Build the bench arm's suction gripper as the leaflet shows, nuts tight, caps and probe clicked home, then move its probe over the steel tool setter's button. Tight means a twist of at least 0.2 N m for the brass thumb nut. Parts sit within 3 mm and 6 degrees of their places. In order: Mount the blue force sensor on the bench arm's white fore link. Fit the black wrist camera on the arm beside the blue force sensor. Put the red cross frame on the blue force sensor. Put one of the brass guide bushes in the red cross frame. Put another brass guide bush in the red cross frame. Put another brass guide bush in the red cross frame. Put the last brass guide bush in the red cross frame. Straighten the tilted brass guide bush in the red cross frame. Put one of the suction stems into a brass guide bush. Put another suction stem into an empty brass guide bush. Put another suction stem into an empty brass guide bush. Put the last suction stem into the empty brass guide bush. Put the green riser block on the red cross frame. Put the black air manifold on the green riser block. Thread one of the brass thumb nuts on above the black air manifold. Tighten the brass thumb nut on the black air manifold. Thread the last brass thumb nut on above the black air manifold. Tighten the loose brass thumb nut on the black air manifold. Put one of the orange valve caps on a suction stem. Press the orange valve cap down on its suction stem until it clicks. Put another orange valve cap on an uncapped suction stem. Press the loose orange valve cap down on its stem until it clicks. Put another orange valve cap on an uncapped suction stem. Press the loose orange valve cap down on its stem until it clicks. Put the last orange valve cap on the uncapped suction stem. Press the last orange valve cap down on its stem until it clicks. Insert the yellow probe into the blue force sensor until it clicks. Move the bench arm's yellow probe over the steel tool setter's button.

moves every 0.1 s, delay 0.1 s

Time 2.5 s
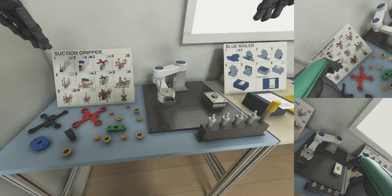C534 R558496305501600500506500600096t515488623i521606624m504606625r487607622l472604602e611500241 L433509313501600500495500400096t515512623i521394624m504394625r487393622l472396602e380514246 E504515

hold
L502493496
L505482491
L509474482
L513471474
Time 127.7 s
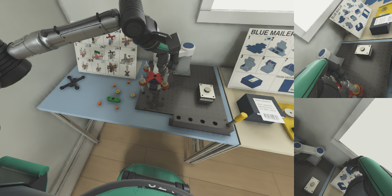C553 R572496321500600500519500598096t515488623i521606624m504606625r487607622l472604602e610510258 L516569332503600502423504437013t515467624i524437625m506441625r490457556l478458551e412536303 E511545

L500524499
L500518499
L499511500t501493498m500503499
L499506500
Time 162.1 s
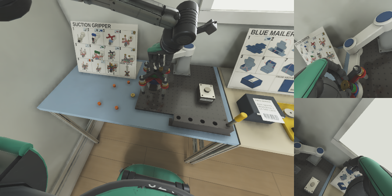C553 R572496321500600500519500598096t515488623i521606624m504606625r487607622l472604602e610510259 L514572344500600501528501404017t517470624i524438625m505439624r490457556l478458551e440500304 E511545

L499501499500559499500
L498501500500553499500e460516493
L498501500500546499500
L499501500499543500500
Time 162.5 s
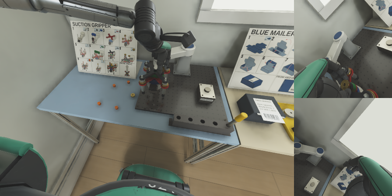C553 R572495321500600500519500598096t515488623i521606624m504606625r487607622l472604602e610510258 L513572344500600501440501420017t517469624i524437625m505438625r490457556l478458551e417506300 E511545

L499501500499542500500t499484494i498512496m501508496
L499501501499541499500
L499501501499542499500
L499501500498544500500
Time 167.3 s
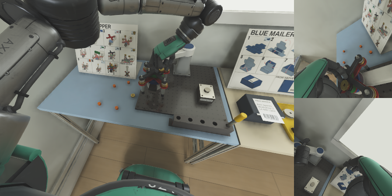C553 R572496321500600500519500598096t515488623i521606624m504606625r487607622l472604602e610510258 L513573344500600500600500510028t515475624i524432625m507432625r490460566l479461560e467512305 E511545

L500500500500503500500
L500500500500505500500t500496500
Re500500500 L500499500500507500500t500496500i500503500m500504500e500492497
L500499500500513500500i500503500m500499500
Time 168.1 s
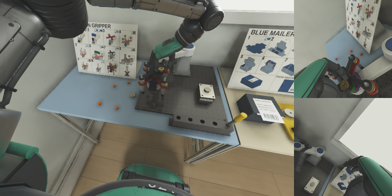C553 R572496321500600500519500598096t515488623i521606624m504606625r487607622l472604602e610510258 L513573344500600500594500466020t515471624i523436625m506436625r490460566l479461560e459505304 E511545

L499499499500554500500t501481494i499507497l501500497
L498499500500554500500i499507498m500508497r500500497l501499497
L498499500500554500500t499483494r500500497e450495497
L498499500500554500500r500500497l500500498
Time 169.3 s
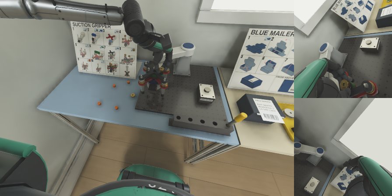C553 R572496321500600500519500598096t515488623i521606624m504606625r487607622l472604602e610510258 L513573344500600501414500449017t516469624i524437625m506436625r490459557l478459552e414513301 E511545

L499499502500542499500r500499499l500499499
L500500502499546500500
L500500502498550500500
L501499502499553500500e538518515
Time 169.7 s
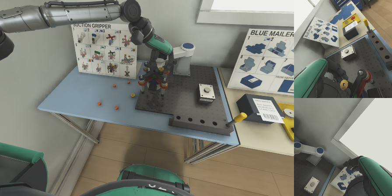C553 R572496321500600500519500598096t515488623i521606624m504606625r487607622l472604602e610510259 L513573344500600501401500510017t516469624i524437625m507436625r490458556l478458551e420523306 E511545

L501499501499554500500
L501499501499554500500
L501499501499553500500e561505508
L502499501499548500500
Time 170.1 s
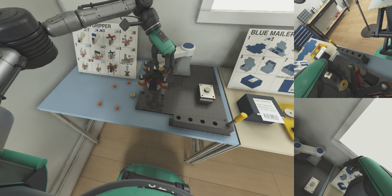C553 R572496321500600500519500598096t515488623i521606624m504606625r487607622l472604602e610510258 L513573344501600501437500577017t516468624i524437625m507436625r490458556l478458551e441527311 E511545

L502499500499539501500
L501499500499522501500t497485495m499510496r500499500
hold
hold
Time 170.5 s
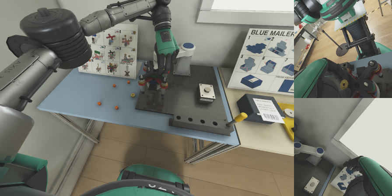C553 R572496321500600500519500598096t515488623i521606624m504606625r487607622l472604602e610510258 L513573344502600500477501597017t516468624i524436625m506436625r490458556l478458551e454528311 E511545

L501498500500499501500t497486496i499507498m500509497
L501498500500496501500t499494498i499503499m500504498
L501497500500487500500t501500500i500499500m501500500e485495501
L501497500500475500500t500501500m500499500
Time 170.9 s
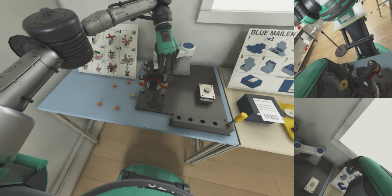C553 R572496321500600500519500598096t515488623i521606624m504606625r487607622l472604602e610510258 L513573344501600500476500597017t516469624i524436625m506436625r490457556l478458551e454528311 E511545

L500497500500461500500t500501500i500498500m500499500
L499498500500450500500t500502500i500498500m499498500e444497497
L498498499499444500500t500502500i500498500m500497500
L498498499499443499500e444490487
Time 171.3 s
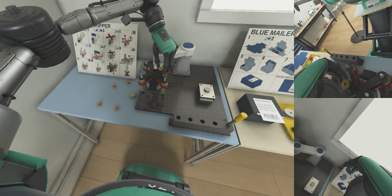C553 R572496321500600500519500598096t515488623i521606624m504606625r487607622l472604602e610510258 L513572345500600501432499573022t516471624i524433625m506434625r490457556l478458551e437526310 E511545

L499499499499444499500
L500499499500446499500t500502500r500502503l500502503e463477483
L500500499500450499500r500502504e475468484
L500499499500455499500r500501504
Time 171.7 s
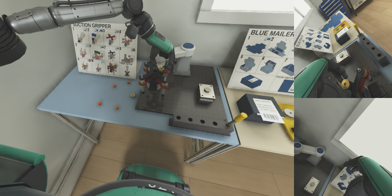C553 R572496321500600500519500598096t515488623i521606624m504606625r487607622l472604602e610510258 L513572345499600501400499502025t516473624i524432625m506432625r490457557l478458551e418520305 E511545

L499499499500458499500r500500502l501501505
L499500499500459499500t499501500r500500502e506466490
L500500499500459500500r500500502e510476495
L501500499500457500500r500500502l500500502e513496504
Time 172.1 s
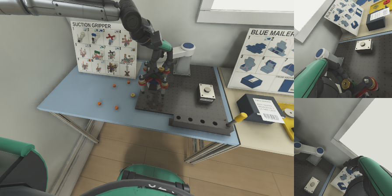C553 R572496321500600500519500598096t515488623i521606624m504606625r487607622l472604602e610510258 L513572344501600500422501437027t515474624i524432625m506432625r490459561l478461557e417504299 E511545

L501500500500451500500i499500500r500500502l500500502e522503510
L501499501500446501500r500500502
L501499500501444501500r500500502e547488509
L501499500501443501500r500500502
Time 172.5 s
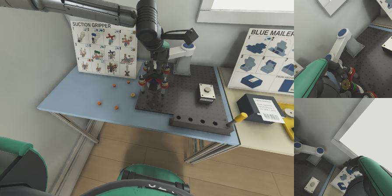C553 R572496321500600500519500598096t515488623i521606624m504606625r487607622l472604602e610510258 L513572344501600500483500402027t515474624i523432625m506432625r490459564l478461559e429502303 E511545

L501499500500443501500e555495506
L501500499500444501500r500501501
L501500499500444501500r500501501e552505502
L501500499499444501500e551507499
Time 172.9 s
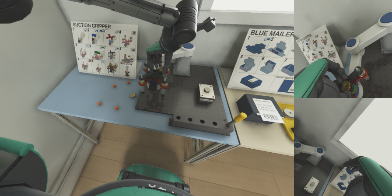C553 R572496321500600500519500598096t515488623i521606624m504606625r487607622l472604602e610510258 L513572344501600501560500420027t515475624i523432625m506432625r490459566l478461559e450502305 E511545

L501501499499444501500
L502502499499447501500
L501502499499452500500
L500502499499465500500
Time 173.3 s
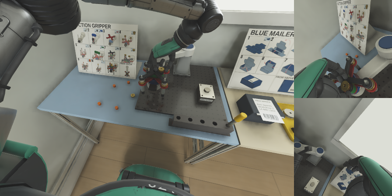C553 R572496321500600500520500598096t515488623i521606624m504606625r487607622l472604602e610510258 L513572344500600501599500486028t515475624i523432625m506432625r490460566l478461559e465510305 E511545

L500501499499483500500
L500500499500495500500
hold
hold
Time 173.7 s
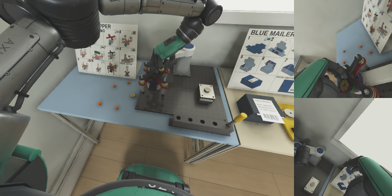C553 R572496321500600500519500598096t515488623i521606624m504606625r487607622l472604602e610510258 L514573344500600500600500510028t515475624i523432625m506432625r490460566l478461559e468512305 E511545

L500500500500502500500t500496500i500505500m500505500
L500500500500504500500
L500499500500506500500t500496500i500505500m500505500
Re500501500 L500499500500509500500t500496500i500501500m500501500e498491498
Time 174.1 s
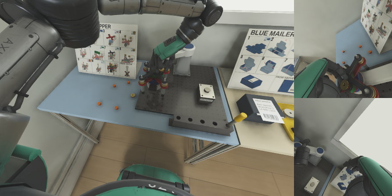C553 R572496321500600500519500598096t515488623i521606624m504606625r487607622l472604602e610510258 L514573344500600500600500507022t515472624i523435626m506435626r490460566l478461559e467512305 E511545

L500500500500517500500t500498499i500502499m500502499e496484496
L500500499500527500500t501491498i500505499m500505498r500500498l501500499
L499499500500539500500t501485495i499509497m500509496r500500497l501500497
L499500500500548500500t501483495i499510497m500509496
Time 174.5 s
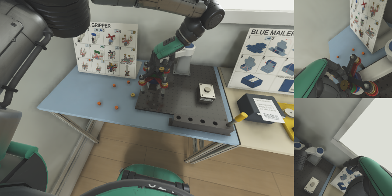C553 R572495321500600500519500598096t515488623i521606624m504606625r487607622l472604602e610509258 L513572344500600500597500476019t516470624i524436626m506437625r490460565l479461559e462505304 E511545

L499499500500553500500t501483494i498510497m500509496r500500497
L499499500500554500500i498509498r500500497l501500498
L499499500500554500500l501499498
L498500500500554500500m499508497r500500497l500500498e451495496
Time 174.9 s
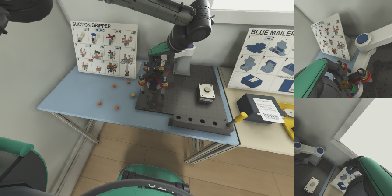C553 R572495321500600500519500598096t515488623i521606624m504606625r487607622l472604602e610510258 L513572344500600500560500420017t516470624i524438625m507438625r490460562l479461556e449501304 E511545

L498500500500554500500l500500498
L498500500499554500500t500482495r500499497l500500498
L498500500499554499500e452513493
L498500500499553499500
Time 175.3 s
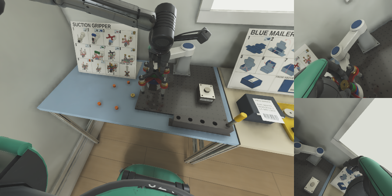C553 R572496321500600500519500598096t515488623i521606624m504606625r487607622l472604602e610510258 L513573344499600500476500403017t516469624i524437626m506438625r491460558l479460553e424503302 E511545

L498500500500549499500t499483495r499499498l500499499
L499500501500544499500
L499500501499541499500
L499500501499541499500r500498499l500499499e493532506
